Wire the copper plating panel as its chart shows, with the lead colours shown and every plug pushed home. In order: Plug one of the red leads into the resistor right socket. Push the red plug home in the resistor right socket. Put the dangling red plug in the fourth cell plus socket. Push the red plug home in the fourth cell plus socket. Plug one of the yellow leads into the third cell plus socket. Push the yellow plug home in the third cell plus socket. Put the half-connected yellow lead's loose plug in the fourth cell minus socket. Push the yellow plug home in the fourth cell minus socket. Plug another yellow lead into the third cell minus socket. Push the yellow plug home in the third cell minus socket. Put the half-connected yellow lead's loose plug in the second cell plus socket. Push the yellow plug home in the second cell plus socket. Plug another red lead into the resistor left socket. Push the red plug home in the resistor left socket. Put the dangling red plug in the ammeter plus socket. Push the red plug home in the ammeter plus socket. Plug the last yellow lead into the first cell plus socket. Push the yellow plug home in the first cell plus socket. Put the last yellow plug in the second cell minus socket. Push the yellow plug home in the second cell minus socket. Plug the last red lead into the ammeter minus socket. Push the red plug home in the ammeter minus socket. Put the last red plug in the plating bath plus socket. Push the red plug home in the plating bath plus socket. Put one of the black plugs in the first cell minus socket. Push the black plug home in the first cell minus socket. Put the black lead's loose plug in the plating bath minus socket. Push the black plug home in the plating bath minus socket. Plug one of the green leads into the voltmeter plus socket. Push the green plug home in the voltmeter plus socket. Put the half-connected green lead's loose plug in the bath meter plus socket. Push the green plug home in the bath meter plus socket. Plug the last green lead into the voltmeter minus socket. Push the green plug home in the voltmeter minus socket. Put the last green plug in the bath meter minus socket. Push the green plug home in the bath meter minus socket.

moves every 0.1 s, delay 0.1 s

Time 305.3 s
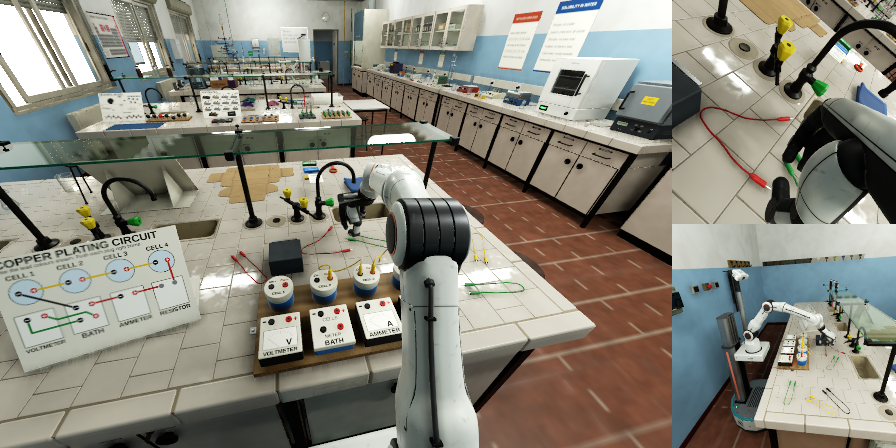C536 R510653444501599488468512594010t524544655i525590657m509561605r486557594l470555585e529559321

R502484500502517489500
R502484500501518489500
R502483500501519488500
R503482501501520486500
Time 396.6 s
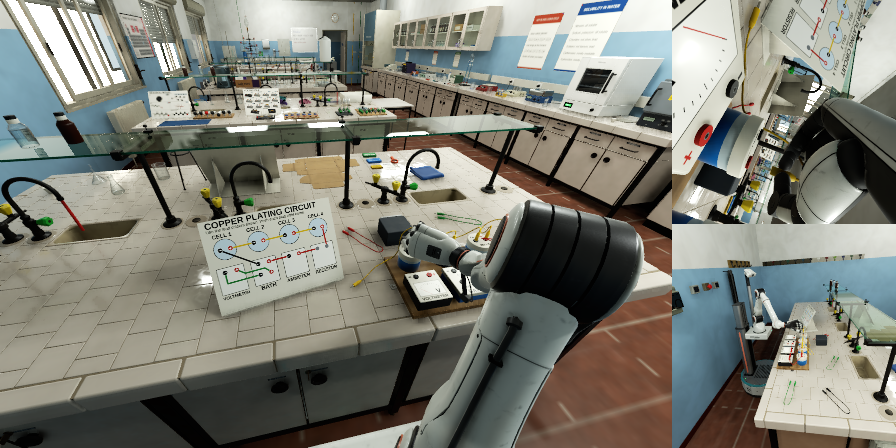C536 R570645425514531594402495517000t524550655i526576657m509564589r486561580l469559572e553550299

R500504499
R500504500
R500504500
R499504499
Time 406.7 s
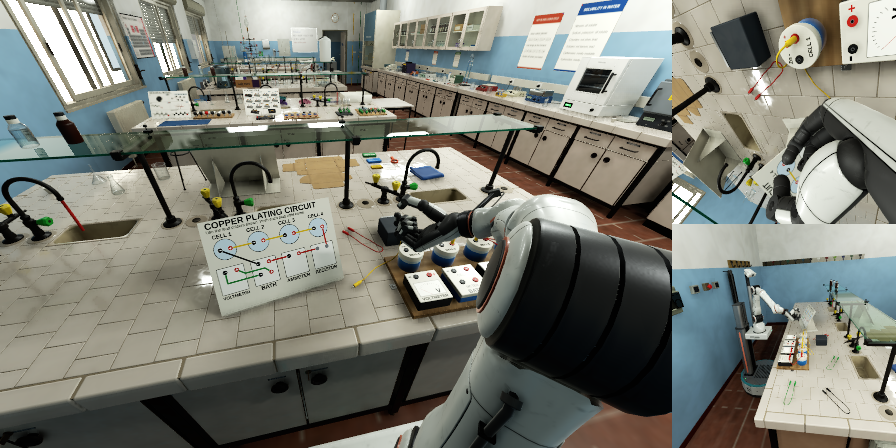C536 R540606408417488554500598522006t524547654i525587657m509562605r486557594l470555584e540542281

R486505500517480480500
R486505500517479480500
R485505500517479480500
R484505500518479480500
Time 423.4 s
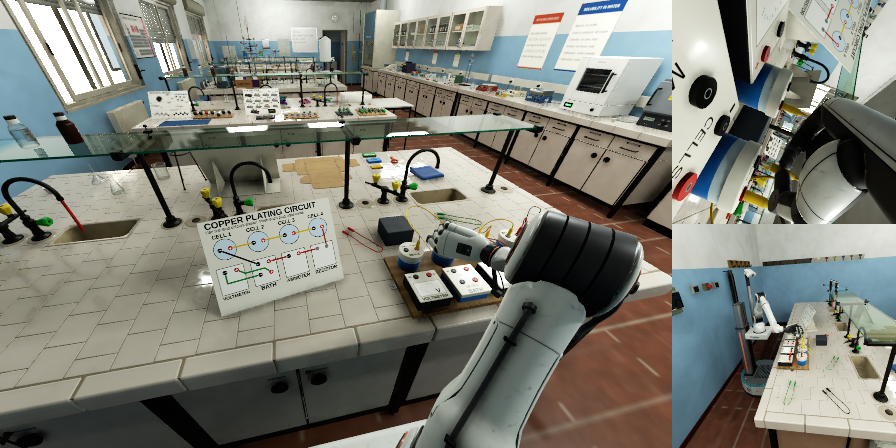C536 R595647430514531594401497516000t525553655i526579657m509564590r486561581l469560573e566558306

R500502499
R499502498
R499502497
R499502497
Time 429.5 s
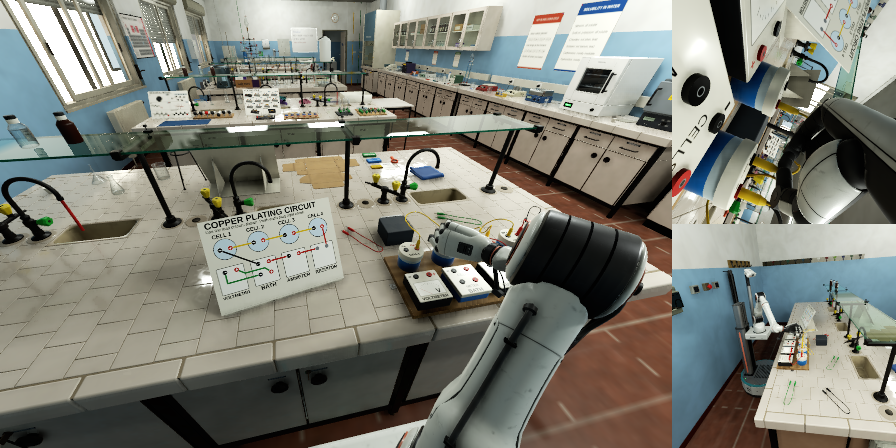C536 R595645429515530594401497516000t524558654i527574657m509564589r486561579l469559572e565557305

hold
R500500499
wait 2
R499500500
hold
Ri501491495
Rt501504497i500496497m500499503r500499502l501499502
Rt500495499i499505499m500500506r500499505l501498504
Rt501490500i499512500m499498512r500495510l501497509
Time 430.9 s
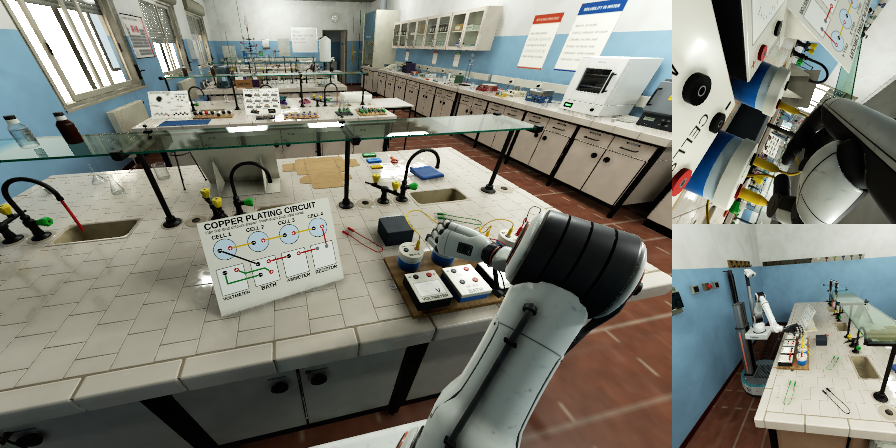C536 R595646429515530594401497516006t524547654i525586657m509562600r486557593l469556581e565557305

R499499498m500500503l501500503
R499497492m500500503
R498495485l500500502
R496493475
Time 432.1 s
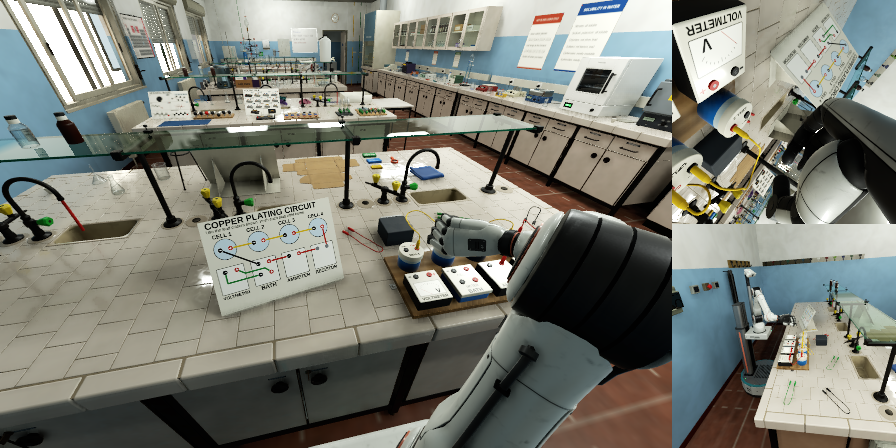C536 R582622413496528596405528488006t524547655i525587657m509561605r486558594l470556585e550545288

R477476522501480475500
R477486522502480475500
R477495523504479475500
R477503523505478475500
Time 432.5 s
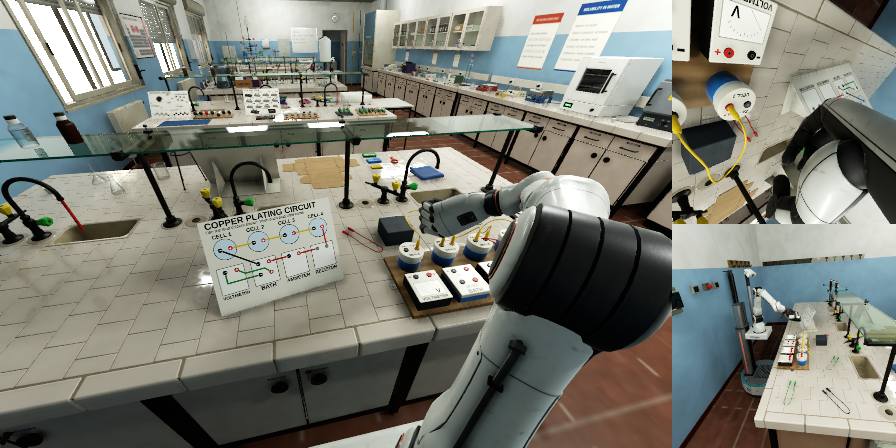C536 R571614423477530592431562463006t524547655i525587657m509561605r486558594l470556585e548546293

R477508523506477476500
R478509523506476477500
R478510523507476477500
R477509523507476477500
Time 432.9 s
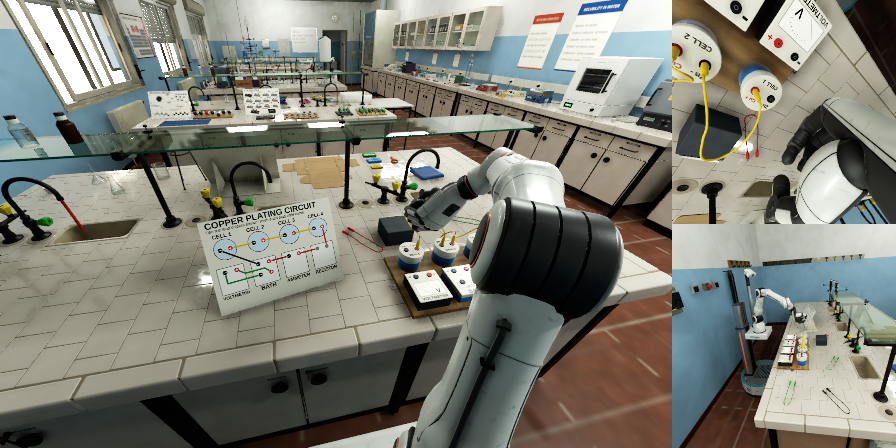C536 R560618433456534583474584452006t524547655i525587657m509561605r486558594l470556585e547550302

R477509523507476478500
R477509523506475478500
R476509523506475478500
R476508523507476479500
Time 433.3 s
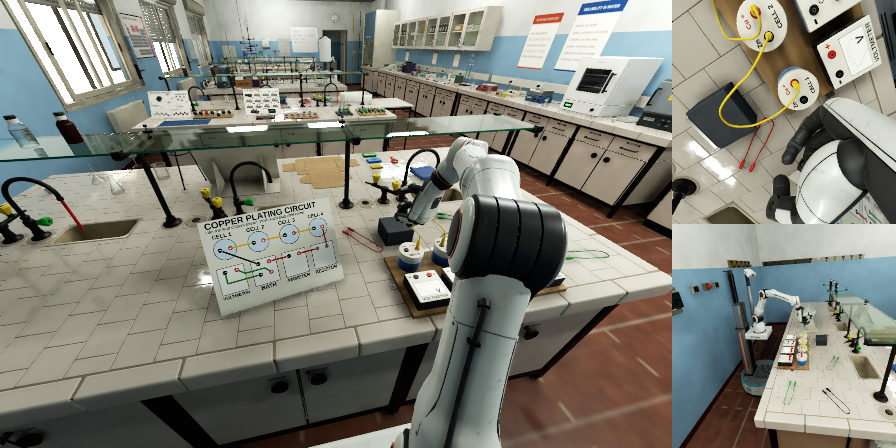C536 R548623442440545566522589460006t524547655i525587657m509561605r486558594l470556585e545554312

R476508524507475479500
R476508524507475479500
R475509524507475479500
R474511523507475479500
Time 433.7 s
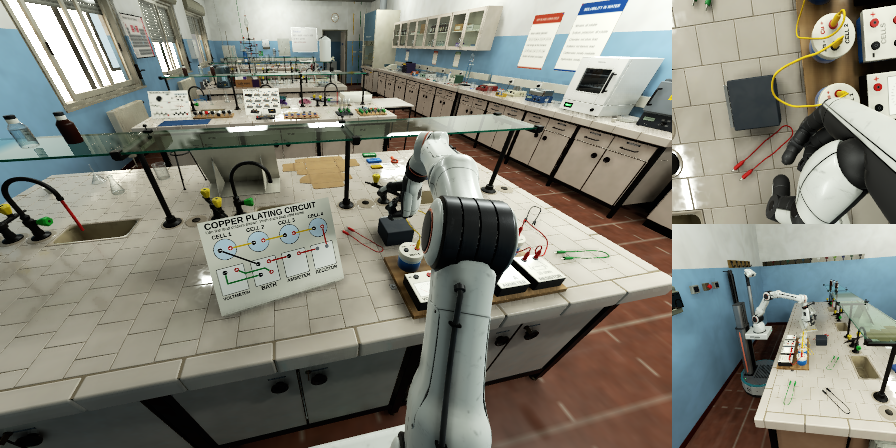C536 R536629453434562543565576490006t524547655i525587657m509561605r486558594l470556585e540560321

R474516523506475479500
R475524523506477480500
R475532522507478481500
R476538521508478482500
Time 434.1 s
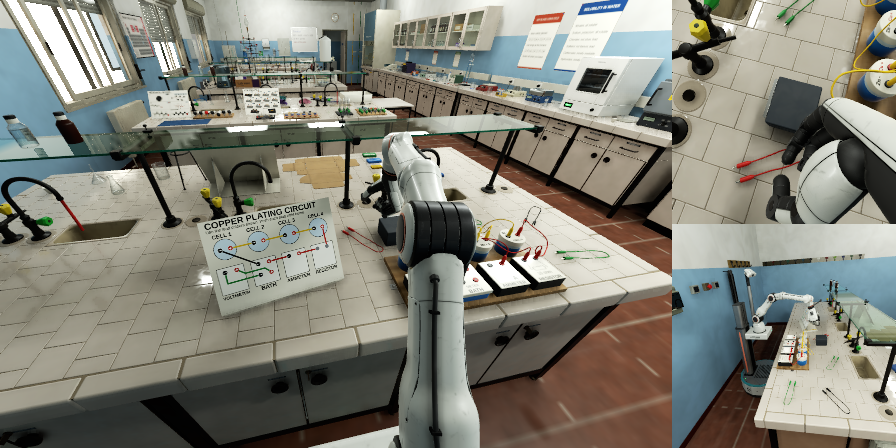C536 R525640462443579524582552525006t524547655i525587657m509561605r486558594l470556585e533567330

R477540519508479483500
R478541518508480484500
R479539516507481485500
R482534513506483488500
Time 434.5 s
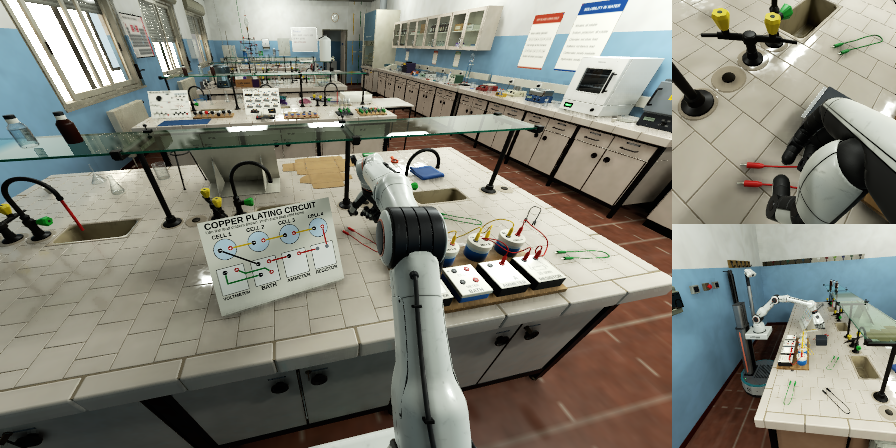C536 R517656469456588516579530553006t524547655i525587657m509561605r486558594l470556585e527573335

R486527510505486491500
R490520507505489493500
R491516505504492495500
R495508502502496498500
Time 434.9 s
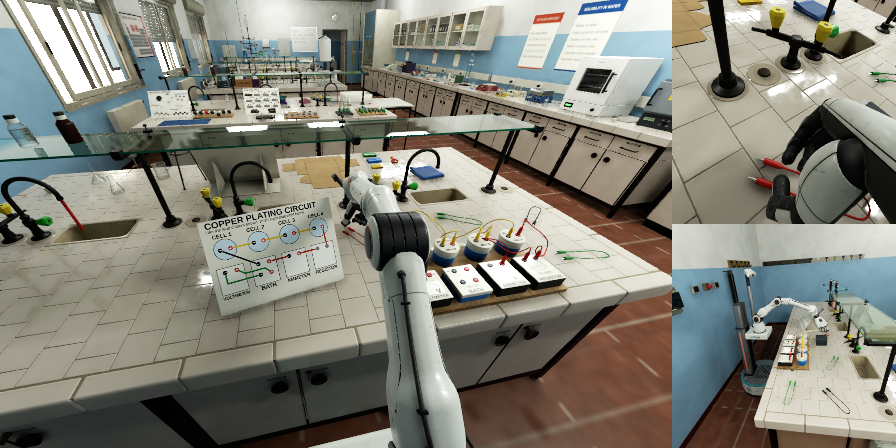C536 R511669474466593513568515571006t524547655i525587657m509561605r486558594l470556585e524577338

hold
R502498499501501500500
hold
hold
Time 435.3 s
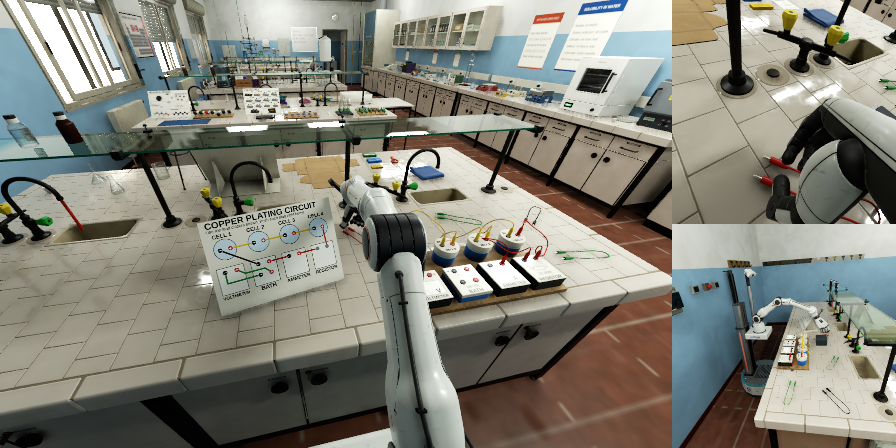C536 R511669474466593514568514572006t524547655i525587657m509561605r486558594l470556585e524578338

hold
hold
R501500499
R502500499
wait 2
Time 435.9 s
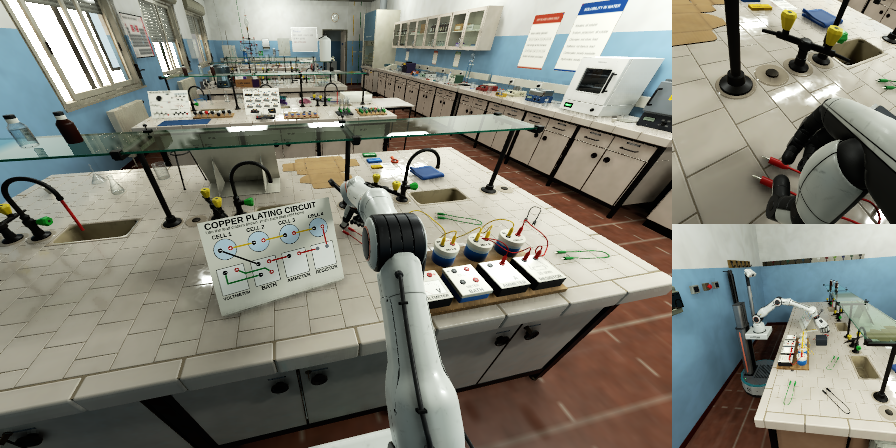C536 R511670474466593514568514572006t524547655i525587657m509561605r486558594l470556585e524578338

hold
R503509505
R506519511501501501500
R506524512
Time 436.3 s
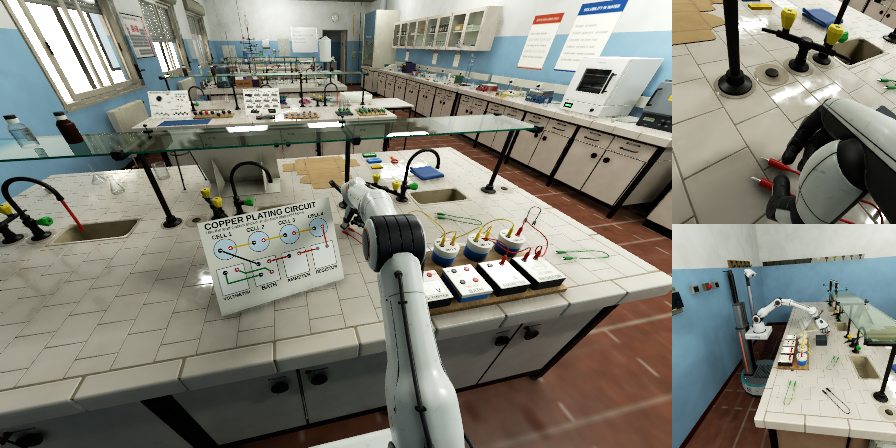C536 R513675477466593514569514571006t524547655i525587657m509561605r486558594l470556585e524581341

R505519509
R504514505501501500500
R503510503
R502505502
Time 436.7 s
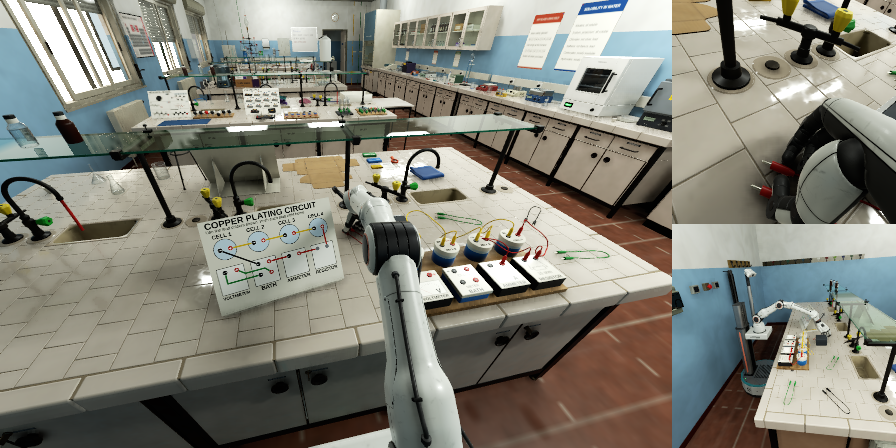C536 R514681480466593515569514571006t524547655i525587657m509561605r486558594l470556585e525587344

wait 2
Rt500499500
Rt499502500i500497500
Rt500504500i501494500
Rt500504500
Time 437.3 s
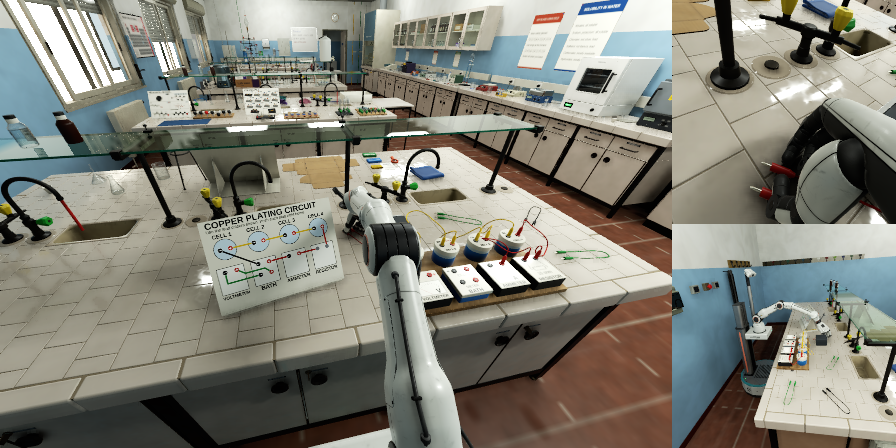C536 R514681480466593515569514571004t525548655i525586657m509561605r486558594l470556585e525587345

Rt500503500i501494499
Rt499503500i500494499
Ri500495500
Rt500499500i499500500
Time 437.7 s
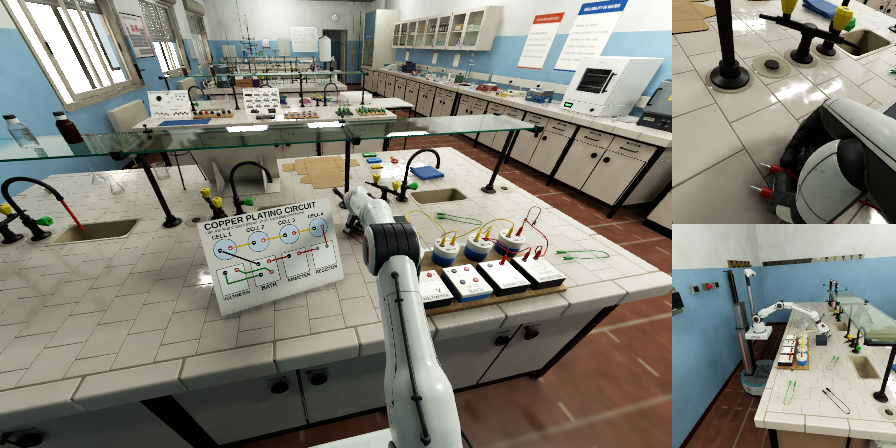C536 R514682480466593515569514571000t524552655i526579657m509561605r486558594l470556585e525587344

Rt500502498i500497498m500500499r500500498l501500499
Rt501503498i501496497m500500496r500500496l501500496
Ri500497499m500500495r500500496
Rt500504498i501496498m500500496r500500496l500500496
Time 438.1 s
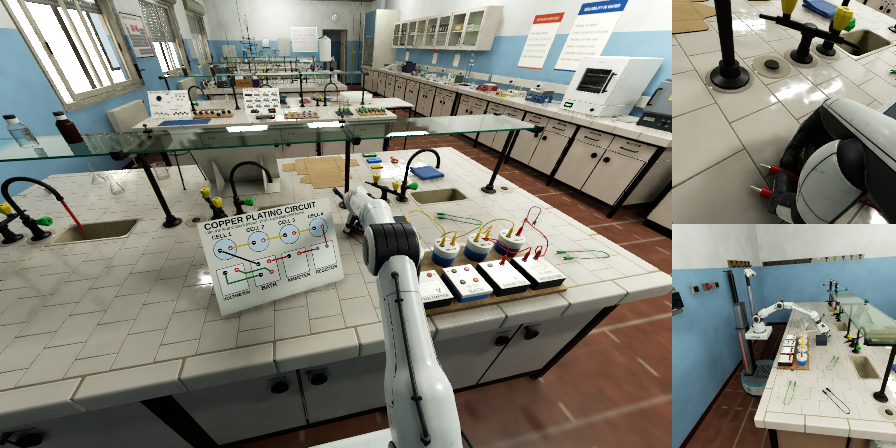C536 R514682480466593515569514571000t525552654i526578656m509562601r486557591l470556581e525587344

R500500499t500505498i501495498m500500495r500500496l500501497
Rt500504499i501496499r500500496l501501497
Ri500496498m500500496r500501496l501501497
Rt501506498i501495498m500500496r500501496l501501497
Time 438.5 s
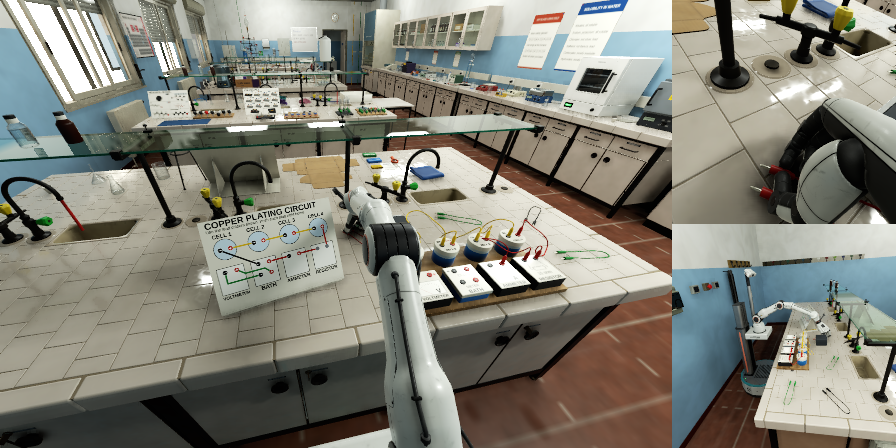C536 R514682480466593515569514571000t525552654i526578657m509562597r486557586l470557578e525587345

Ri501494497m500500496r499501496l500501497
Rt501507497m500501496r499501496l500501497
Rt501508496i501493496m500501497
Rt501509496i502492496m500501497r500502498l500501498
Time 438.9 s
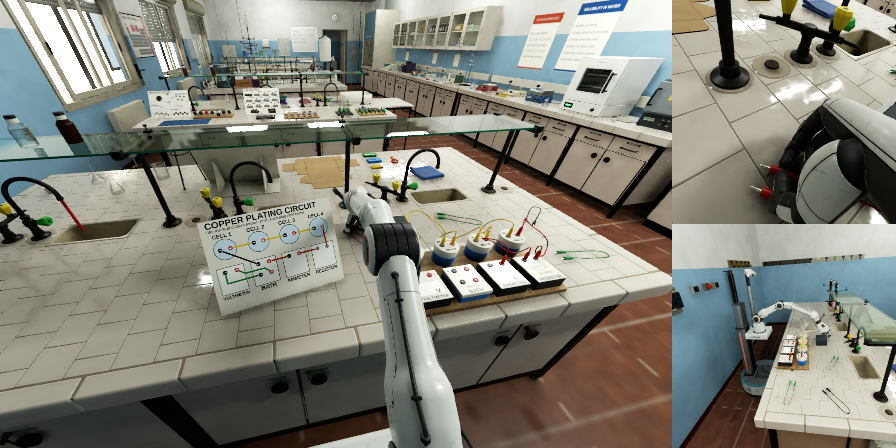C536 R514682480466593515569514571000t525552654i526578657m509562591r486558581l470558574e525587345

Rm500501498
Rm500501499r500502499
Ri501492495r499502499
R500498499
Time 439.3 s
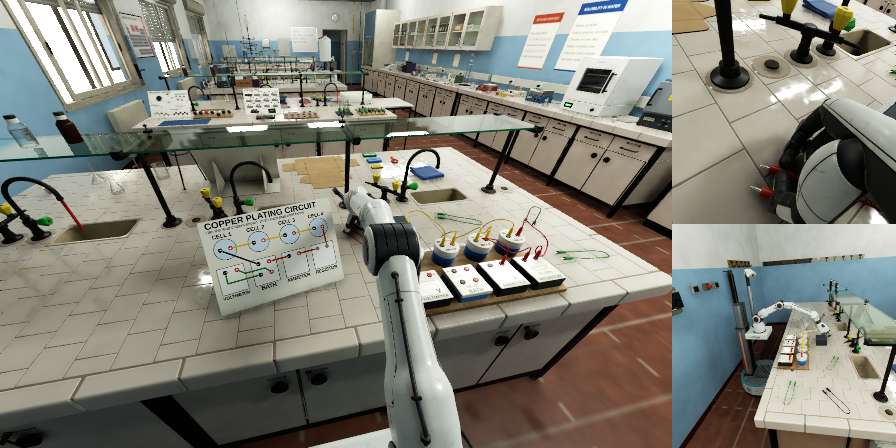C536 R514682480466593515569514571000t525552654i527578657m509564589r486561580l469559572e525587345

R500493499501499499500
R500486498501498498500t501508496i501493496
R501474497501496496500t500505498i500496498r500500499
R501465496501493494500t500504498
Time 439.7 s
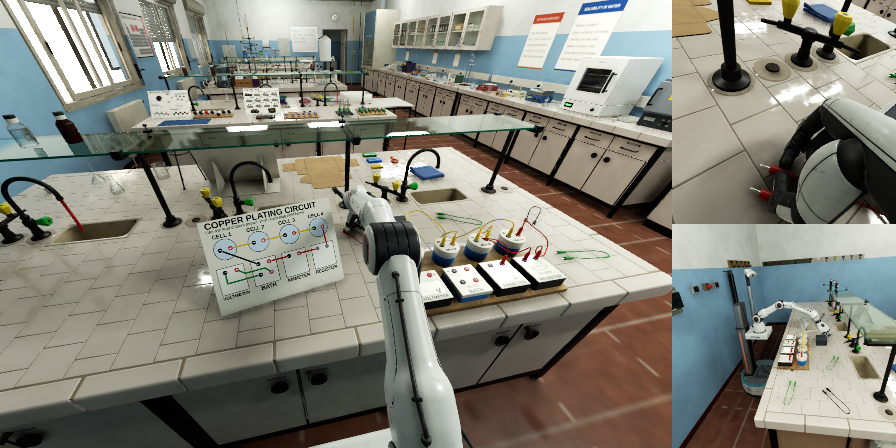C536 R514678480467593515568512572000t525552655i527578657m509564589r485561580l469559572e525584343

R501454495502487489500
R502447492503483483500m500500501r500500501l500500501
R502446490504481480500t501505498
R501448490504480479500t501506497i501495497r500501500
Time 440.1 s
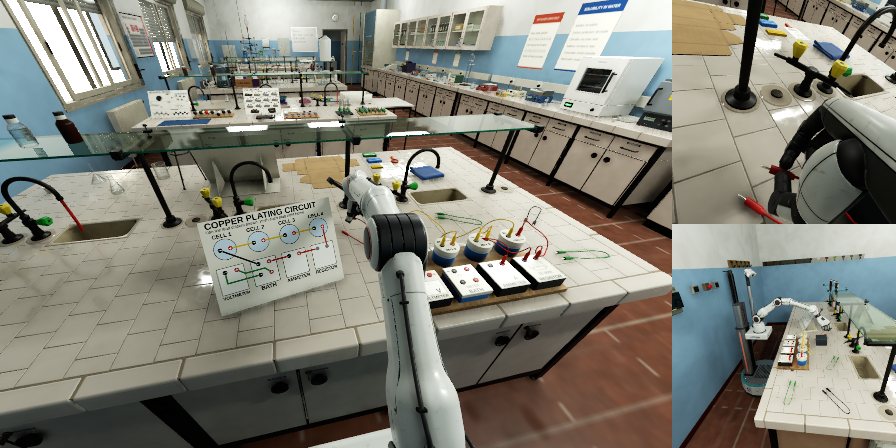C536 R516655477487598515548493587000t524552655i526578657m509564590r486561580l468559573e524573335

R502449490504480478500t501507497i501494497m500500499r500500499l501500500
R502450489503481477500t501508496i501493496
R501451490503482477500t501509496i501492496
R500452491503482477500
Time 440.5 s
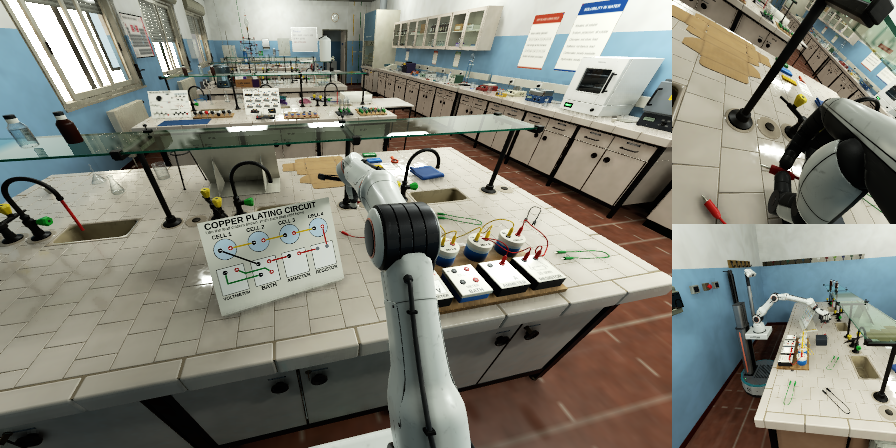C536 R518633474516596521515476596000t525552655i526578657m509564589r486561580l469559572e523563325

R499454494503482475500
R496456497503483474500
R493461501503483473500
R493462504504483472500
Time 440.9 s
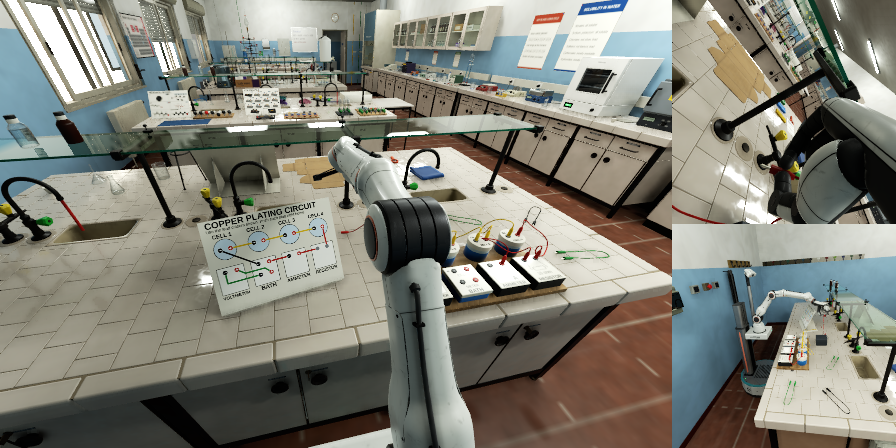C536 R518615473541585532483472595000t525552655i526578657m509564589r486561580l469559572e521558319

R492463505504484473500
R493463505504485472500
R494462503504485471500
R498459499504487472500
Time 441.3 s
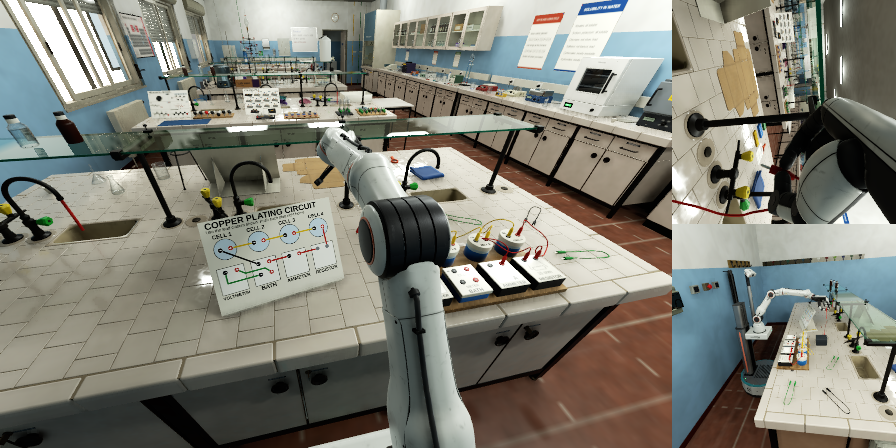C536 R516598477563559550450482584000t525552655i526578657m509564589r486561580l469559572e520556316

R511455487503495479500
R523452476502502485500
R532452467501507492500
R537456462500512498500
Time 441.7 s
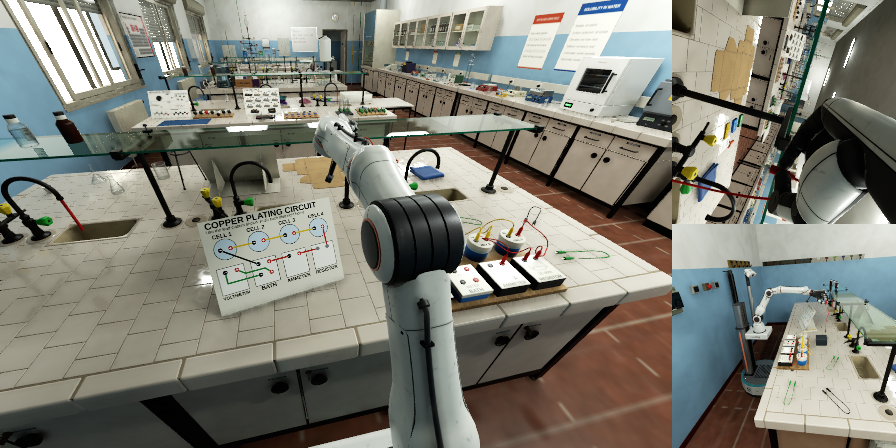C536 R522577471574536556441496581000t525552655i526578657m509564589r486561580l469559572e522550306

R539458460500514500500
R538460460500514501500
R539461459500515502500
R540464458501517504500
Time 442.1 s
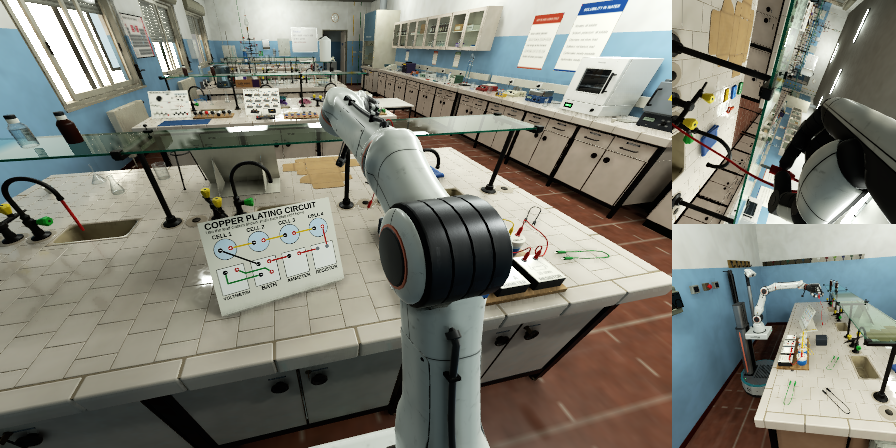C536 R539559453584535542457495590000t525552655i526578657m509564589r486561580l469559572e525546295

R539473460505519508500
R538481461509520512500
R538489462512521515500
R536494464513521517500
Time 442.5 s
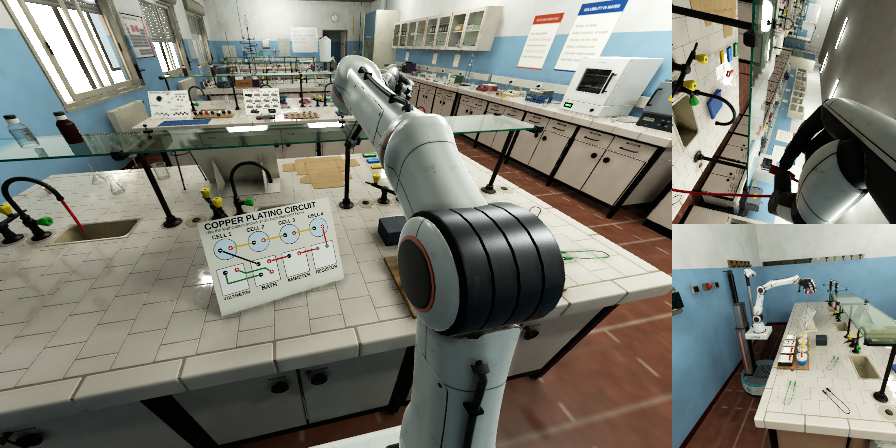C536 R556548436587544523483482597000t525552655i526578657m509564589r486561580l469559572e528543287

R535497466514522518500
R536498465515522518500
R536498465516522518500
R537498464516522518500
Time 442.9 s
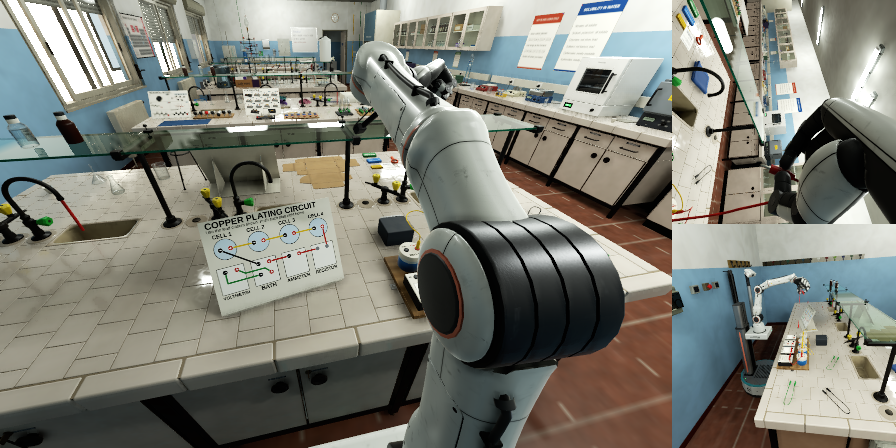C536 R572548420577563510520461590000t525552655i526578657m509564589r486561580l469559572e530542281

R537498464515522518500
R537499463515522518500
R537499463515522518500
R537499463515521518500
